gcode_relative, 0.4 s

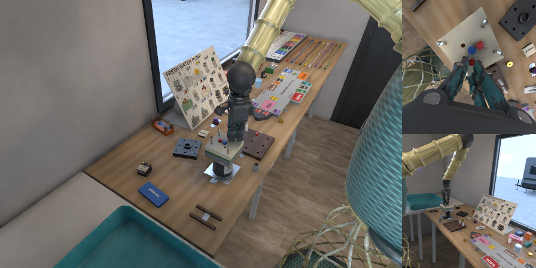R 548 59 176, 0 0 -100, 73 -69 0, 13. Base. Camera 193 676 744, 50 -60 -63, -77 -64 0

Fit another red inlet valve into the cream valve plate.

G91 G1 X0.6 Y-0.5 Z-8.2 A0.0 B0.0 C0.0 S8.5
